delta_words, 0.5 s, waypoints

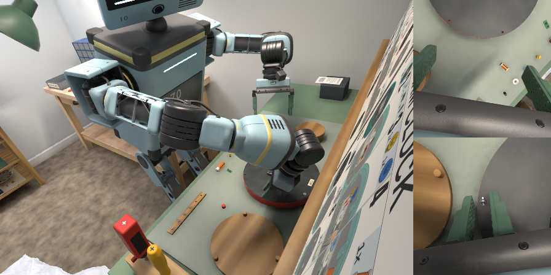R 81 587 510, -46 88 15, 32 1 95, 20. L 157 466 767, -10 94 -33, -99 -5 14, 110. Base. Camera 651, -10 57 82, 98 18 0

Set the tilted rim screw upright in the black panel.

R left 2 down 7 away 1 ccw 1 L right 0
